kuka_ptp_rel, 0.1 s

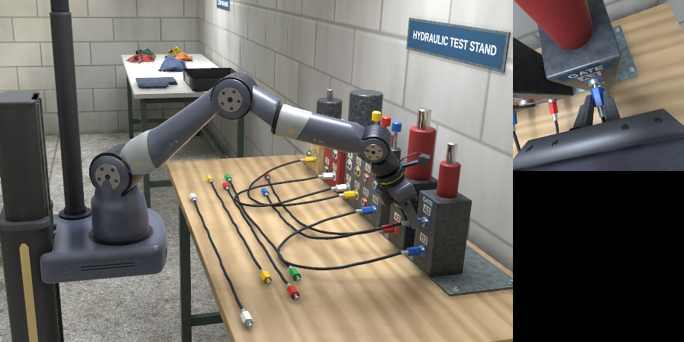R joints 26 60 40 16 54 -33, 735 -272 141, 49 0 -87, 1 -100 0, 20. Torso joints 515. Base. Camera 50 -1508 694, 23 93 -30, 97 -23 2

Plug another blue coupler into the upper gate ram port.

PTP_REL {A1 -0.22, A2 1.01, A3 -1.99, A4 -0.13, A5 0.67, A6 0.45}
GRIP(0.2)
SET_base({forward -0.5, left 0.1, turn_left -0.05})
